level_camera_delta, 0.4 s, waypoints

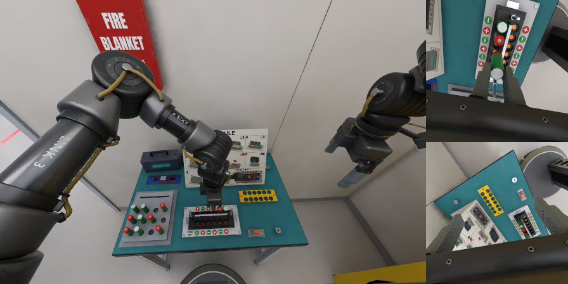R 344 340 253, 0 100 0, -25 0 -97, 110. L 1 563 250, -1 100 -1, 5 -1 -100, 20. Base. Head -2 45. Camera 714, 0 70 71, 100 0 0

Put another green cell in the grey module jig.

R499500500 L502566501501500500490 B500500500
